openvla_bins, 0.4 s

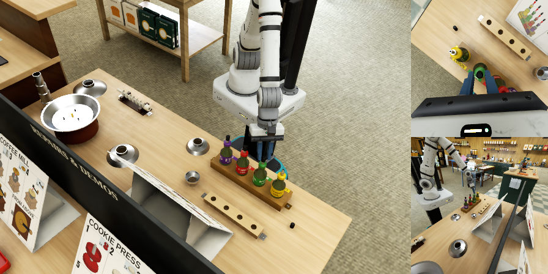R 207 68 1201, 0 88 47, -100 4 -7, 23. Camera 1086, 2 -70 -72

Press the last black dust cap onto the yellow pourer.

130 119 109 128 129 132 70
